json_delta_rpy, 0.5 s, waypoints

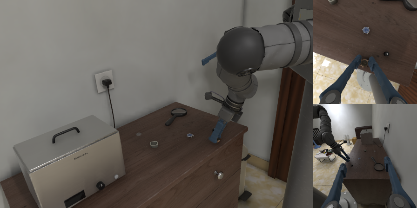R 372 -306 228, 56 78 -28, 82 -57 6, 124. L 400 45 28, 33 -18 -93, -48 -88 0, 24. Camera 484 880 553, 16 -90 -41, -99 -14 -8

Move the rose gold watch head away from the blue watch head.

{"right": {"position": {"x": 0.0, "y": 0.0, "z": -0.1}}, "left": {"position": {"x": -5.2, "y": 1.0, "z": -8.0}, "rotation": {"roll": 0.0, "pitch": 0.2, "yaw": -0.1}, "grip": 0.28}}
